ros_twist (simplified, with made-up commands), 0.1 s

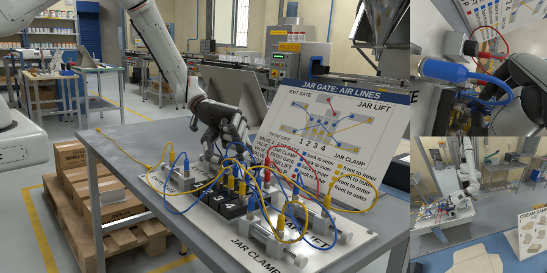R 540 -310 87, -61 -58 -54, 67 -74 5, 0, tips 24 51 155, 26 78 157, 9 64 89, -15 62 79, -31 60 72. Base. Camera -2 -849 390, 63 72 -29, 76 -65 2

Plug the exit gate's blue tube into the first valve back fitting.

twist: {linear: {x: -0.002, y: 0.004, z: -0.013}, angular: {x: 0.00, y: 0.00, z: 0.00}}
gripper: {position: 0.000}
thumb: {thumb_x: 0.000, thumb_y: 0.000, thumb_z: 0.000}
index: {index_x: 0.000, index_y: 0.000, index_z: 0.000}
middle: {middle_x: 0.000, middle_y: 0.000, middle_z: 0.000}
ring: {ring_x: 0.000, ring_y: 0.000, ring_z: 0.000}
little: {little_x: 0.000, little_y: 0.000, little_z: 0.000}
cmd_vel: {linear: {x: 0.000, y: 0.000}, angular: {z: 0.00}}
